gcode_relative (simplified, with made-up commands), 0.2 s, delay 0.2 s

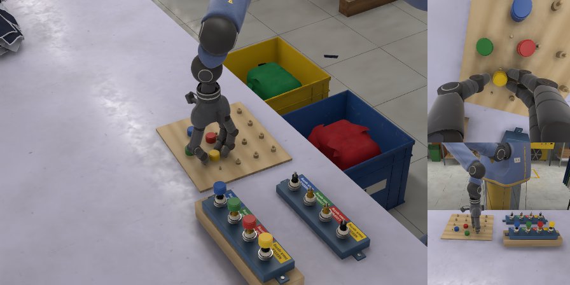R 520 -764 931, 0 1 -100, -89 46 1, 33, tips 0 -29 177, 15 27 178, -15 27 179. Base. Camera 1848 -162 2124, -71 -32 -62, -38 92 -4

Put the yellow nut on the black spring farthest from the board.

G91 G1 X0.0 Y0.0 Z0.0 A0.0 B0.0 C0.0 S22.1
M100 (thumb) 0.0 1.0 0.0
M100 (index) 0.0 -1.0 0.0
M100 (middle) 0.0 -1.0 0.0
